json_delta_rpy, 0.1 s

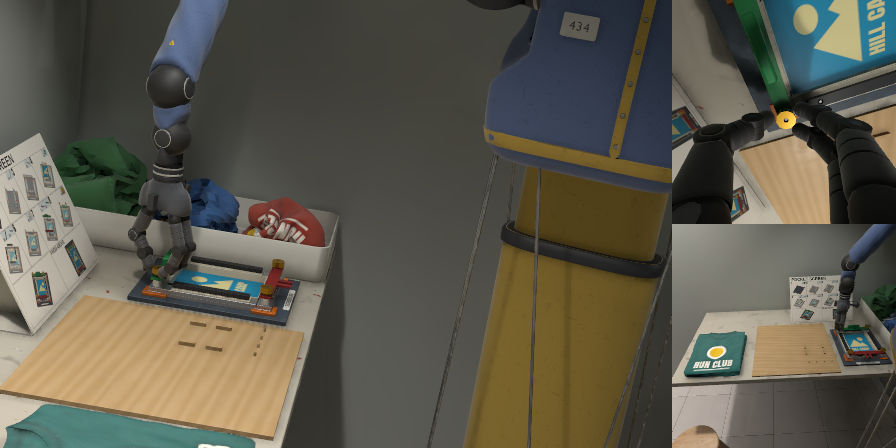R 253 -768 73, 0 0 -100, 9 100 0, 24, tips 0 -24 176, 15 22 178, -15 22 178. Camera 2032 233 803, -90 -33 -28, -38 91 15

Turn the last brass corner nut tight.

{"arm": {"position": {"x": 0.1, "y": 0.0, "z": 0.0}, "rotation": {"roll": -0.4, "pitch": -0.1, "yaw": 10.2}}}
